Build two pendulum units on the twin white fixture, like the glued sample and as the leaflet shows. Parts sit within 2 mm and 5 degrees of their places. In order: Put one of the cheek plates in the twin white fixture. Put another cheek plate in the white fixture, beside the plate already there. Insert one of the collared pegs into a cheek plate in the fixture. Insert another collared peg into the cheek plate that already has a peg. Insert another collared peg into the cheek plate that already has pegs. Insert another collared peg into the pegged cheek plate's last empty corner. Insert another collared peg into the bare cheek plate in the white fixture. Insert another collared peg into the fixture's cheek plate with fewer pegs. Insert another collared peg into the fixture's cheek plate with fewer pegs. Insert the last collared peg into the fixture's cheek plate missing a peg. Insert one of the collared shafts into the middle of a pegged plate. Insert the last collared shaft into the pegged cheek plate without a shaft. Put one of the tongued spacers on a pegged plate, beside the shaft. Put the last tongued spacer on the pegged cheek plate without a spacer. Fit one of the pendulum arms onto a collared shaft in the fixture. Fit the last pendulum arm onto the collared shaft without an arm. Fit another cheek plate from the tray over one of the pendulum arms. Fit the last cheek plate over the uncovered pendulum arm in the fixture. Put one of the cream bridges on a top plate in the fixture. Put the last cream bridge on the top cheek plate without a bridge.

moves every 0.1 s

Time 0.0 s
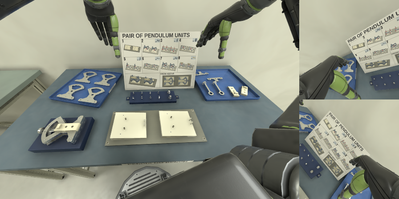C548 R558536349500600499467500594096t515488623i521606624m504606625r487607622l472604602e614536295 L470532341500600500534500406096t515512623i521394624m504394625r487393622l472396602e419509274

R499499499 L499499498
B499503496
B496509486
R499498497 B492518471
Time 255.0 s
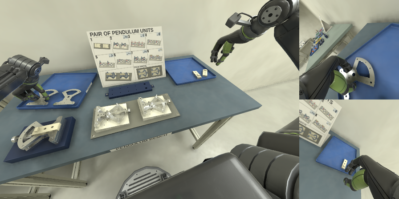C548 R579555362499600500491500600015t515532624i524562625m506562626r490540566l479539559e622544285 L355595338499600500600501502038t515481625i524428626m506428625r490460566l479461560e384551261

Lt500494500m500498500
Lt500494500
Lt500497499i500502499m500501500
Lt501487497i499507499m500506499r500500499l500499499
Lt502477494i499512498m500510497r500500497l500500497
Lt503470490i499515496m499513495
Lm499512496r500500497l501500497
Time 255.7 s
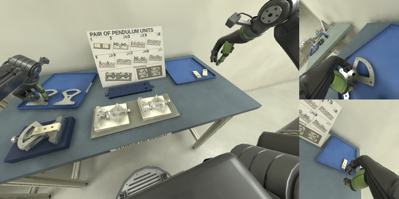C548 R579555362499600500491500600015t515532624i524562625m506562626r490540566l479539559e622544285 L355596338499600500600501502032t515477624i524430625m506429625r490460563l479461557e384551261

Lt503470490i498515496r500500497
Lt503471491m500512496l501499498
Lr500500497l500499498
hold
L499496499r500499497l500500498
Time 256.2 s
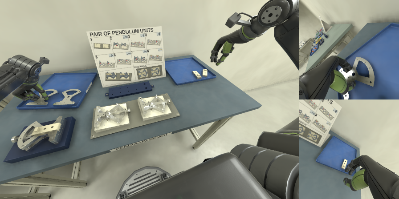C548 R579555362499600500491500600015t515532624i524562625m506562626r490540566l479539559e622544285 L355596338499600500600501502032t515477624i524430625m507429625r490460559l479460554e384551261

L499490499
L500485499r500499498l500499498
L500484499
L500488499
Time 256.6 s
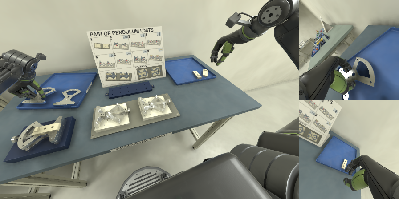C548 R579555362499600500491500600015t515532624i524562625m506562626r490540566l479539559e622544285 L355590338498600500600502502032t515477624i524429625m507429625r490459557l478459552e384549261

L500493499r500499499l500499499
hold
hold
Lr500498499
L500494499
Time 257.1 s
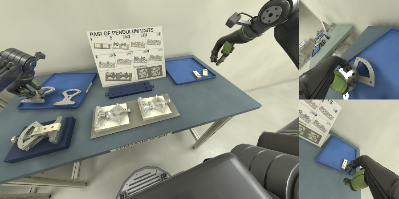C548 R579555362499600500491500600015t515532624i524562625m506562626r490540566l479539559e622544285 L355590338499600500600502502032t515477624i524429625m507429625r490457556l478458551e384548261

L501487499
L507481498500502500500
L518480497500505500500e497490495
L532484496500508500500e495492492
